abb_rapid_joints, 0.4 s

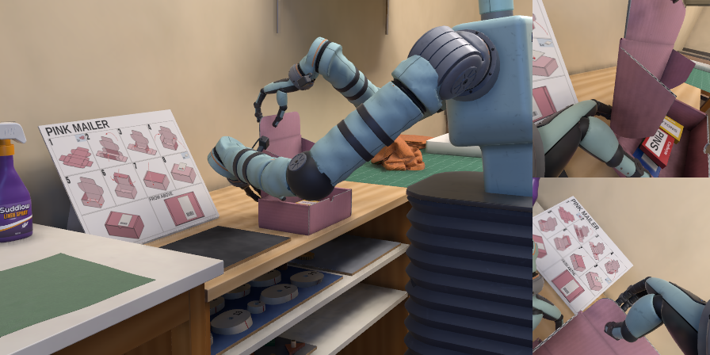R joints 66 13 -39 99 51 -121 95, 557 31 1012, 24 2 -97, 97 8 24, 27, tips 12 20 105, 18 59 106, 4 59 105. L joints 45 28 -28 72 108 -77 32, 526 63 834, -49 -61 -62, -85 49 19, 81, tips 12 10 103, 18 -89 104, 3 -90 105. Torso joints 240. Base. Camera -342 1462 1196, 52 -83 -19, -85 -53 0
T_ROB_R: MoveAbsJ [66.1,13.1,-39.3,98.7,51.1,-120.7,94.9], vmax, fine, tool0;
T_ROB_R: g_MoveTo 26.7;
T_ROB_R: Set_thumb [12.5,19.8,104.6];
T_ROB_R: Set_index [17.8,58.9,105.6];
T_ROB_R: Set_middle [3.6,59.3,105.3];
T_ROB_L: MoveAbsJ [44.5,28.4,-28.3,71.8,108.0,-76.8,31.8], vmax, fine, tool0;
T_ROB_L: g_MoveTo 80.6;
T_ROB_L: Set_thumb [12.5,10.1,103.3];
T_ROB_L: Set_index [18.0,-88.8,104.3];
T_ROB_L: Set_middle [3.3,-89.5,104.8];
Set_torso [239.9];
Set_base [0.0,0.0,0.0];

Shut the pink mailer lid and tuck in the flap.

T_ROB_R: MoveAbsJ [66.0,13.2,-39.2,98.8,51.2,-120.7,94.8], vmax, fine, tool0;
T_ROB_R: g_MoveTo 19.3;
T_ROB_R: Set_thumb [12.5,25.8,104.6];
T_ROB_R: Set_index [17.8,52.9,105.6];
T_ROB_R: Set_middle [3.6,54.3,105.3];
T_ROB_L: MoveAbsJ [43.6,28.3,-28.5,72.7,107.3,-76.1,31.7], vmax, fine, tool0;
T_ROB_L: Set_thumb [12.5,9.6,103.5];
T_ROB_L: Set_index [18.0,-89.2,104.5];
T_ROB_L: Set_middle [3.4,-89.8,105.0];
Set_base [0.0,-0.1,0.0];
